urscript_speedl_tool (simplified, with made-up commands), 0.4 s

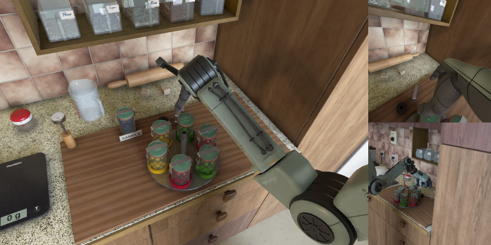R 31 505 584, -29 93 23, 58 -2 81, 54, tips 20 6 149, 19 106 150, 8 52 90, -13 48 79. Base. Camera 654, 3 73 69, 100 -4 0

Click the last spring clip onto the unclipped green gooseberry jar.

speedl(in_tool([0.036, 0.070, 0.171, 0.21, -0.14, -0.46]), a=5)
rq_move(136)
set_thumb([0.000, 0.000, 0.000])
set_index([0.000, 0.000, 0.000])
set_middle([0.000, 0.000, 0.000])
set_ring([0.000, 0.000, 0.000])
set_base([0.000, 0.000, 0.000])
